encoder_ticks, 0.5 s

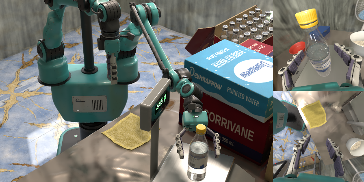R joints -33 27 77 0 89 111, 521 137 334, 0 0 -100, 98 20 1, 58. L joints 23 43 118 48 31 -52, 851 425 215, 94 -1 -34, -1 -100 0, 104. Torso joints 24. Camera 1856 182 1137, -83 3 -55, 4 100 0
1676,2354,2919,2048,3066,3312,58,2311,2535,3392,2594,2396,1451,104,24

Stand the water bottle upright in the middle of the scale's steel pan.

1676,2353,2919,2048,3066,3312,58,2299,2472,3444,2499,2343,1556,104,24
